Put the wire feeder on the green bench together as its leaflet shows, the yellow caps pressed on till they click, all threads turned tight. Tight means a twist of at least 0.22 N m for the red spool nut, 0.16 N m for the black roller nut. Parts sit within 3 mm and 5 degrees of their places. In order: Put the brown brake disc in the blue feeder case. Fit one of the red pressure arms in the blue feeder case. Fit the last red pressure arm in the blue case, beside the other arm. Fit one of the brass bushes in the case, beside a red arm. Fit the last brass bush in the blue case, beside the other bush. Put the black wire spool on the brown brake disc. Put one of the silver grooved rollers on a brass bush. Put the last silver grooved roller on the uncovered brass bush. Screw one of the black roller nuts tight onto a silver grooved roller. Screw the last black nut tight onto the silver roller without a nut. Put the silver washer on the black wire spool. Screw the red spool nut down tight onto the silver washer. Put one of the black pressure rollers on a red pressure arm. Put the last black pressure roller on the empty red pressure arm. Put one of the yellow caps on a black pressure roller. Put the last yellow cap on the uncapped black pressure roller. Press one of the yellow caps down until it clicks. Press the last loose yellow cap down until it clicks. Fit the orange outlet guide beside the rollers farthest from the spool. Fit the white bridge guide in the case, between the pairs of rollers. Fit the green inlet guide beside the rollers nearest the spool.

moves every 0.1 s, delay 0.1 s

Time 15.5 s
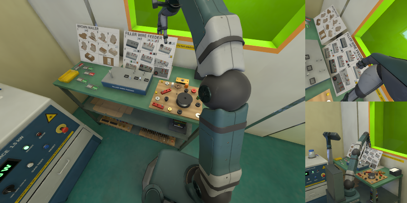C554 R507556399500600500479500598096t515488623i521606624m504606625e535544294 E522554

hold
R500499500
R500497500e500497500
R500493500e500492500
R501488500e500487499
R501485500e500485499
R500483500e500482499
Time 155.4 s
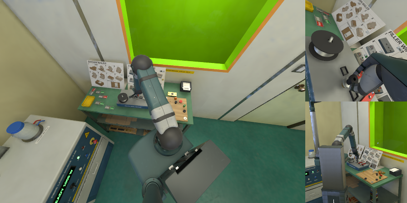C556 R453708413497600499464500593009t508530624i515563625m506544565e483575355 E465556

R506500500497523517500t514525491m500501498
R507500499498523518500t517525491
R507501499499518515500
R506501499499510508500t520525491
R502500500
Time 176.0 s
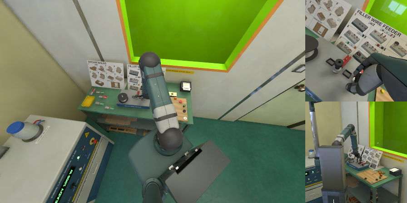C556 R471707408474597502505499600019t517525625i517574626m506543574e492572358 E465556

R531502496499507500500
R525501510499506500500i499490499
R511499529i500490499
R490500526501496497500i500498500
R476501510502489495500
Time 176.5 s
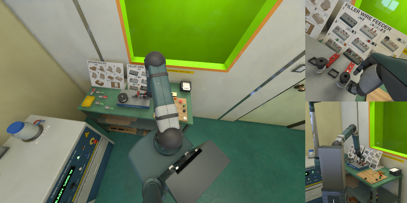C556 R478708414475597503510500599017t514524624i515568625m506543574e497573359 E465556

R469500501502486494500
R468500503502487495500t508502501
R477501506502492497500t511507500
Rt507508499
R499499500t501503500
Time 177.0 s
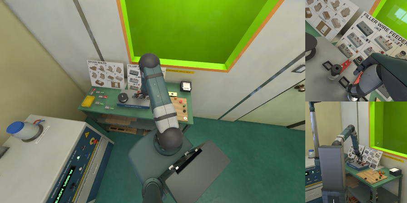C556 R467708415482598501493497600018t516523625i516569626m506543574e491574358 E465556

Rt498500500
hold
hold
hold
R500500500
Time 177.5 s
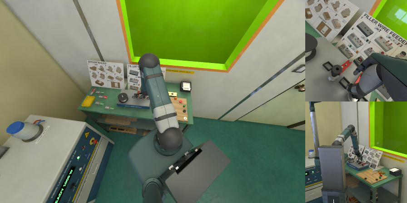C556 R467708416482598502493497600017t515524625i516569626m506543574e490574358 E465556

hold
hold
hold
hold
R501500480501495497500
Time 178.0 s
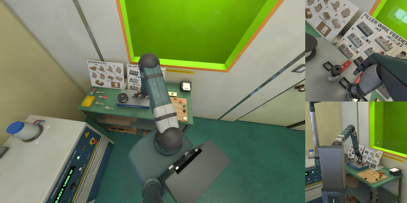C556 R466708416482598502493497600017t515524625i516569626m506543574e490574358 E465556

R504500464502492495500
R513499473502493494500
R523500495502497494500
R529501505502499494500
R531501505502499494500
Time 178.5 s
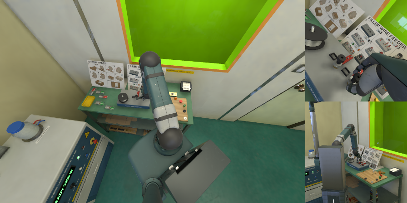C556 R474707408491599505483494598020t515524625i518576627m506543574e494572357 E465556

R522500517501497494500
R502499531502494494500i499491498
R482500522502490494500i500498499
R473501501502487494500
R470500489503485494500
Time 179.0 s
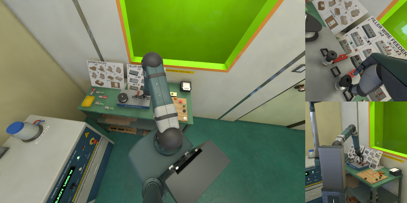C556 R473708415501600507470494595019t505522624i516569625m506543574e492573357 E465556

R470500487503486494500t511502501
R484500478503488494500t515507500
R504500469503492494500t511510499
R521500482502495495500t502503499
R525499504502498495500t498500500
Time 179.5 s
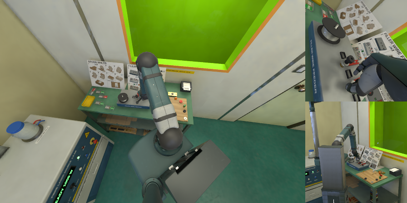C556 R470707405510599513452493587016t519525624i516569625m506543574e489571356 E465556

R525501515502499494500t496499500
R528502518502499494500i498500500
R519502529502496494500i496501501
R505503538503493494500i493500501
R490503519502490494500i496497500
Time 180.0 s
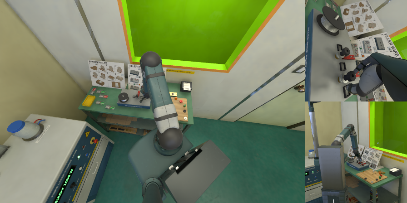C556 R476707414518597517446495584018t515524624i517572626m506543574e492572358 E465556

R477500490503488494500
R471498477503486494500i500499499
R475499480503486494500t506503500
R495499491503491494500t510510500
R516501499503496494500t506510499
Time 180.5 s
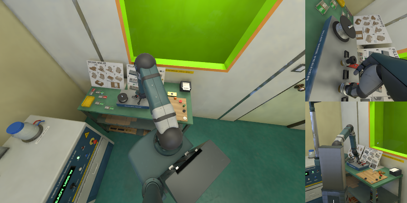C556 R466708410524593527428498569021t514520625i515570625m506543574e486573356 E465556

R520500501t502504500
R512500501
R503500501500501500500t497500500
Rt498499500
Rt498498500
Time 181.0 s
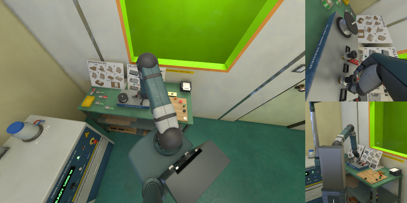C556 R472708411527592529427500569016t517526624i515570625m506543574e489573356 E465556

hold
hold
R500500500
hold
R501499500
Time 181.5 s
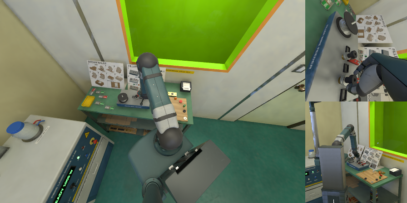C556 R472708411528592529427500569017t515524624i515570625m506543574e489573357 E465556

hold
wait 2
Rt500505500i500497500
hold
Rt500505500i500497500
Rt500501500i500497500
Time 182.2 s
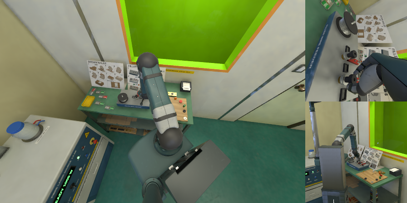C556 R472708411528592529427500569013t515527624i515568625m506543574e489573356 E465556

Rt500499500i500497500
Ri500496500
Rt500508498i500495499
Rt501520494i502483494m500500497
Rt503531488i504473488
Rt503532487i505471487m500500497
Rt503532487i503471487m500500497
Rm501500497
